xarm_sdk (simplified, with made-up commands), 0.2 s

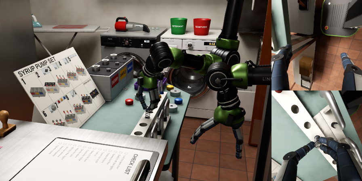R 398 17 872, 0 0 -100, -84 54 0, 11, tips 0 -13 144, 12 15 146, -12 15 146. L 130 219 846, 25 0 -97, -97 3 -25, 126, tips 0 75 145, 12 -74 147, -12 -74 147. Base. Camera 181 1076 1340, 23 -91 -34, -97 -24 -1
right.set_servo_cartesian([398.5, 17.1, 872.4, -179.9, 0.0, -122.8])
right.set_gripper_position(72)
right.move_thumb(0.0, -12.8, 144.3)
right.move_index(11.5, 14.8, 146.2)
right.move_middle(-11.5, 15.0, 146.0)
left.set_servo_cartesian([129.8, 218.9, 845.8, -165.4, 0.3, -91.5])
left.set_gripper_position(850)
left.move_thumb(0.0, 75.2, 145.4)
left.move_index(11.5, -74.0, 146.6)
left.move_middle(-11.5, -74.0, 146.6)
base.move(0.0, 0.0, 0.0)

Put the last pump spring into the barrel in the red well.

right.set_servo_cartesian([398.8, 16.9, 873.3, -179.9, 0.0, -122.8])
right.set_gripper_position(0)
right.move_thumb(0.0, 3.0, 137.3)
right.move_index(11.5, 0.7, 140.4)
right.move_middle(-11.5, 1.0, 140.5)
left.set_servo_cartesian([129.9, 218.8, 845.8, -165.4, 0.4, -91.5])
left.move_index(11.5, -74.1, 146.5)
left.move_middle(-11.5, -74.1, 146.5)
base.move(0.0, 0.1, 0.0)
